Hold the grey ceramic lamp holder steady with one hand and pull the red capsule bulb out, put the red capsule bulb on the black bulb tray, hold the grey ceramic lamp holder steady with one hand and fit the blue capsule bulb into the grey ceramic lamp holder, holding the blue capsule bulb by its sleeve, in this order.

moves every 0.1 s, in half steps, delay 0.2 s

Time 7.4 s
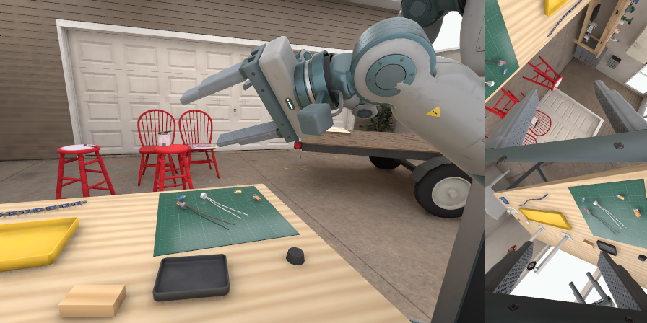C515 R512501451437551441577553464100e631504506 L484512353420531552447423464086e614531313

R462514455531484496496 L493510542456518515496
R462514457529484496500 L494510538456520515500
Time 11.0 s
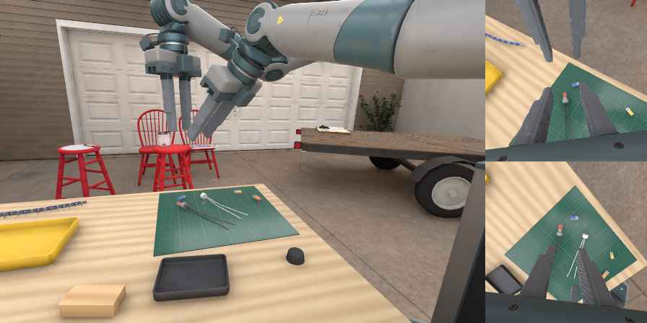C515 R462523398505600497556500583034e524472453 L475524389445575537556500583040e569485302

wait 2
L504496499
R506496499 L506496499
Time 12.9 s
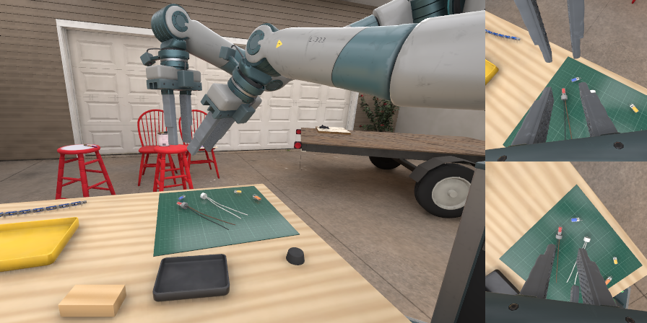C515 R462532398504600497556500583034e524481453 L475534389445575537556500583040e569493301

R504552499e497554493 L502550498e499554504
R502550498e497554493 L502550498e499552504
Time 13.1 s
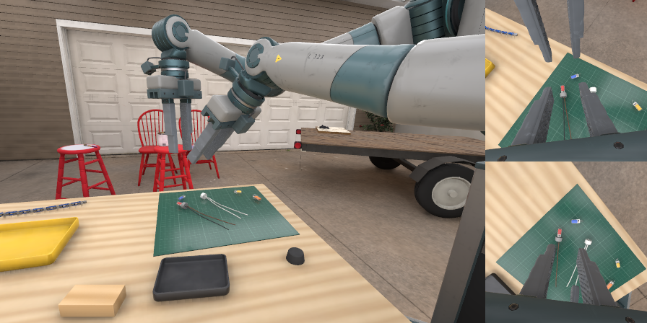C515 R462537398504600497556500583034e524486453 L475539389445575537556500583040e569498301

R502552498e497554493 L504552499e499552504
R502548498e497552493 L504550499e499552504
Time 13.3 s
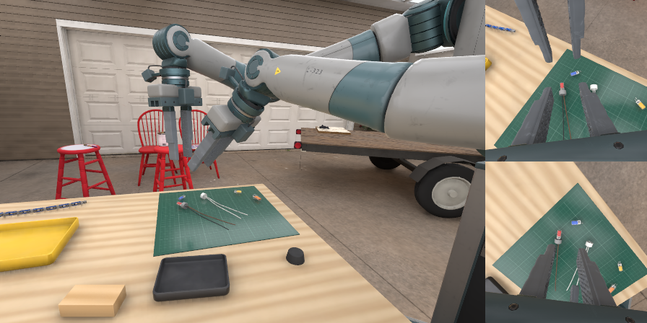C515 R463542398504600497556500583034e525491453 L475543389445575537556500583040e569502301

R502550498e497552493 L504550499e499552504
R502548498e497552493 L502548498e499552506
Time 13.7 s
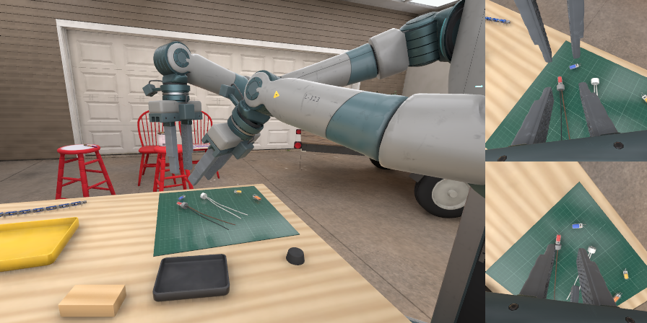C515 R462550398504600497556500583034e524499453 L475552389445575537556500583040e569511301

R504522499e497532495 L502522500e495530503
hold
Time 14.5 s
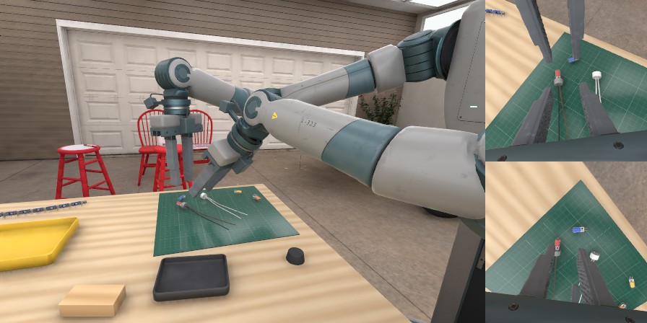C515 R463557398504600497556500583034e524507453 L475559389445575537556500583040e568519301

R492522488500502500492 L480518496500502500493
R487540483 L467530499
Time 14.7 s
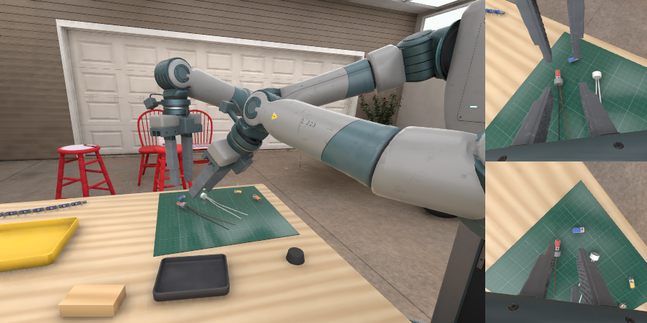C515 R462558398504600497556500583034e524507453 L475559389445575537556500583040e568519301

R485552483 L459538502
R491552486 L462540506
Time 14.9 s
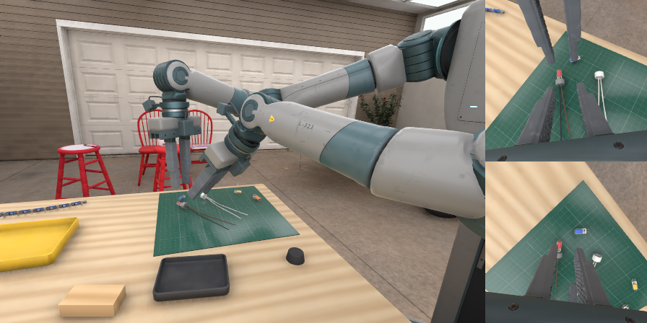C515 R462560397505600497556500583026e524508452 L473561389446575537556500583033e568519302

R498546491500500502496 L469536510500500500496
R503538495 L477528512
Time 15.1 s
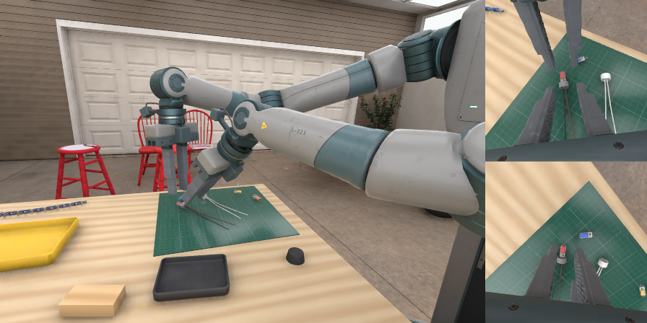C515 R460564395505600497556500583026e524509450 L470564389446576537556500583033e568519305

R505532497 L483522513
R503520496 L491514506
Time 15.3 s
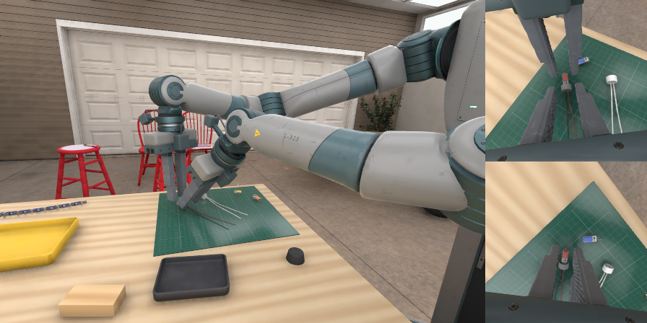C515 R460568395505600497556500583022e524511448 L467568390446576537557499582029e568518308

R502510498
R502502498
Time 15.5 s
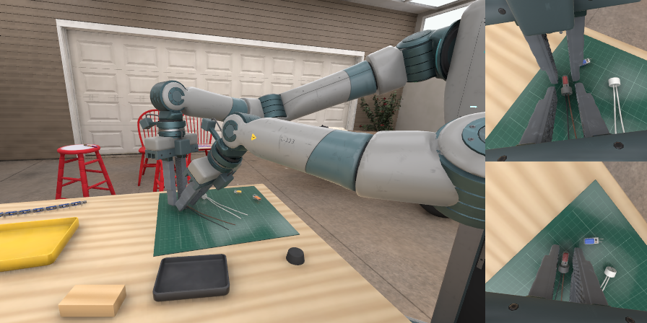C515 R460571395504600497556500583022e525512448 L465570391446576537557500582029e568518311

hold
R502498498500500500478 L502498498500500500471
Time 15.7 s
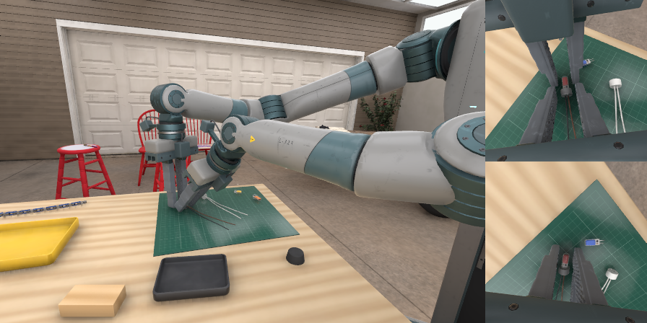C515 R460572395504600497556500583022e525513448 L465570391446576537556500583029e568518312

hold
hold
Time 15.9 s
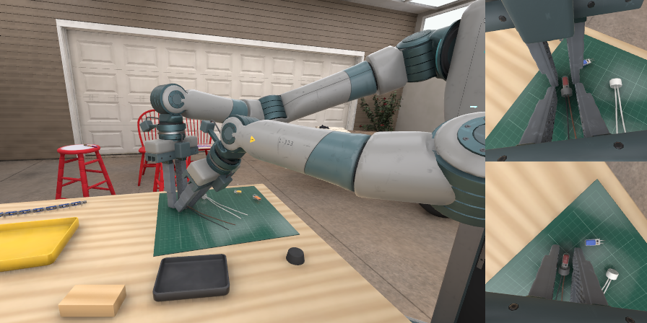C515 R460572395504600497556500583022e525513448 L465570391446576537556500583029e568518312

hold
hold
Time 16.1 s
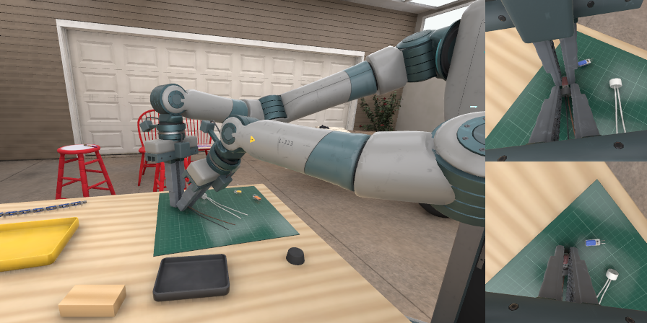C515 R460572395504600497556500583008e525513448 L465570391446576537557500583016e568518312

hold
R500498502
R497498505
R492498507
R490496510 L504498499
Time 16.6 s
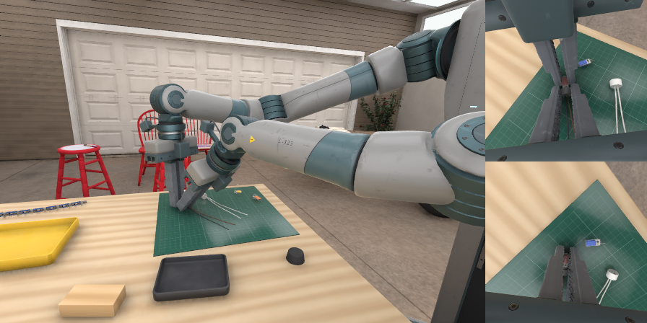C515 R460572395504600497556500583008e525513448 L465570391446576537556500583016e567518312

R487496512
R485496511
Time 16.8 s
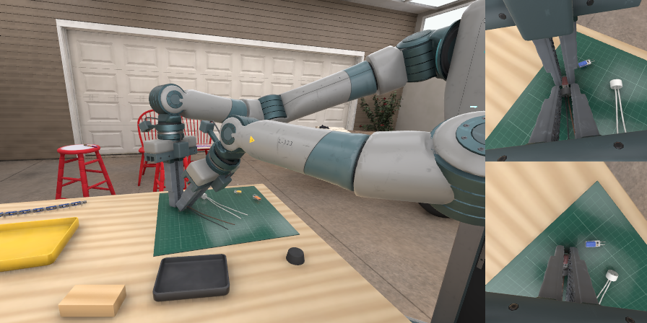C515 R459572395505600496556500583008e525513448 L464570392446575537556500583016e567518313

R485496511
R488498510
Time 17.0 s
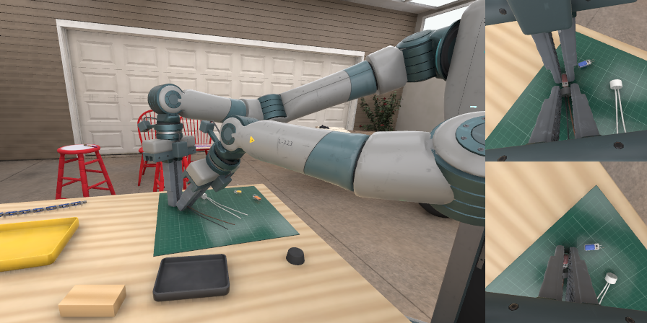C515 R458572396505600497556500583008e525512447 L465570392446576537556500583016e568518313

R490498508
hold
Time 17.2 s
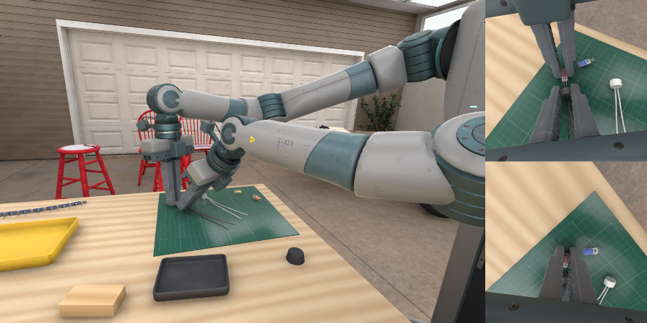C515 R456572397505600497556500583008e524512447 L465570391446576537556500583016e568518312

hold
hold
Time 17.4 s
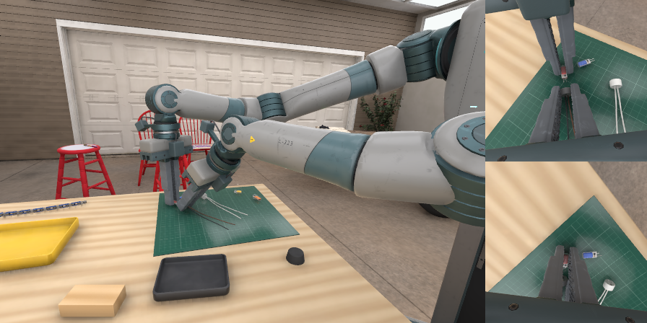C515 R455572398504600497556500583008e524511447 L465570391446576537556500583016e568518312

hold
L504498499500500500514
hold
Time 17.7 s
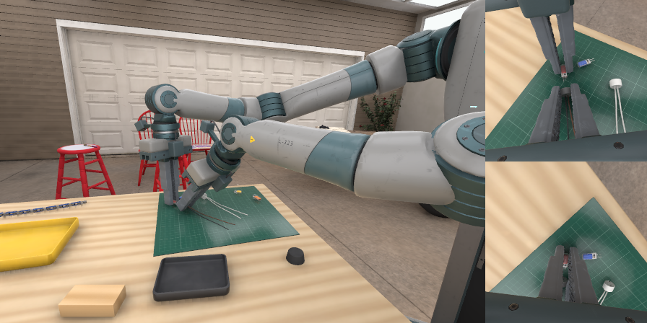C515 R455572398504600497556500583008e524511447 L465570391446576537556500583016e568518312

hold
hold
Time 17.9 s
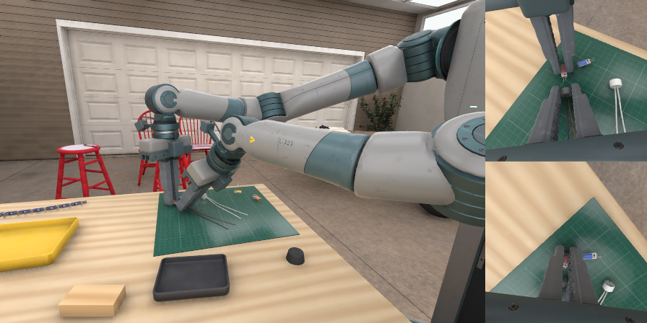C515 R455572398504600497556500583008e524511447 L465571391446576537556500583030e568518312

L507490495
L514478491
R504488499 L532460482497498504505
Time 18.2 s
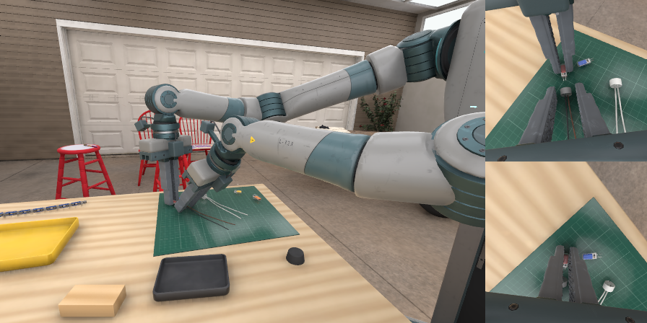C515 R455572398504600497556500583008e524511447 L465571391446576537556500583030e568518312

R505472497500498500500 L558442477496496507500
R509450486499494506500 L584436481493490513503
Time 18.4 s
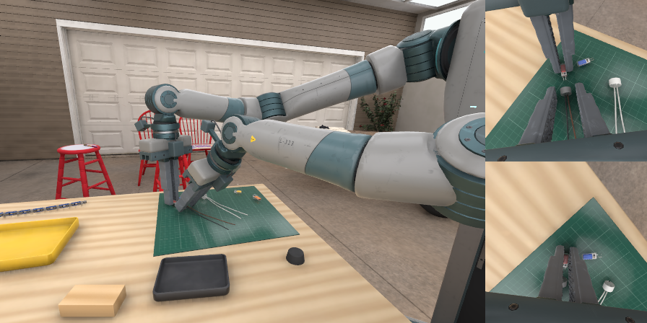C515 R455572398504600497556500583008e524511447 L465570391446576537556500583030e568518311

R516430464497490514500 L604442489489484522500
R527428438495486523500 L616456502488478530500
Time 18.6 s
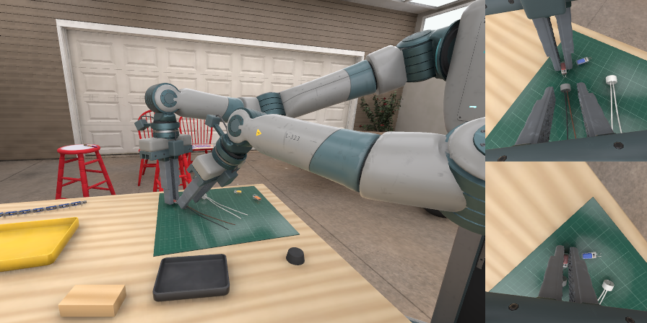C515 R455571398504600497556500583008e524511447 L469566389445575536556501583035e568519307

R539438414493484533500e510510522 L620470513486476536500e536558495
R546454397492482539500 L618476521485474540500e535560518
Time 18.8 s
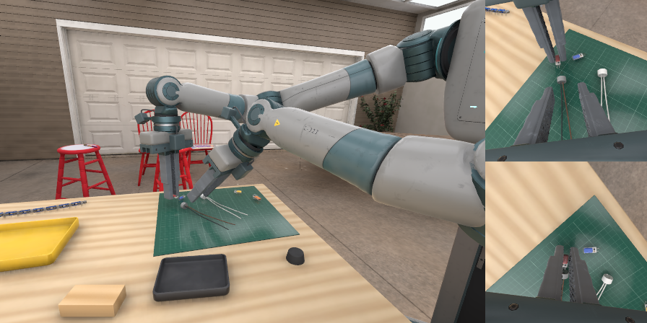C515 R456566396502600496554502584009e524510448 L476561388440573532553506585037e570522301

R551466384491482541500 L617480525485474542500e536558534
R555476375492480537500 L615482526487476542503e537558547
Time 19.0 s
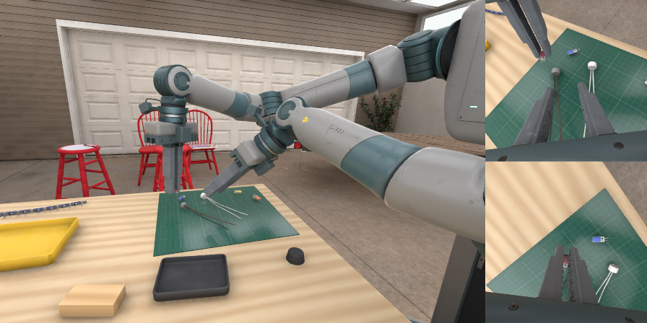C515 R458560390493600495550508586008e524510450 L486558389431569525546515588037e573527299

R556484369498478528500 L610484523489476541500e538554553
R557488367503478517500 L596486518491480535500e532546550
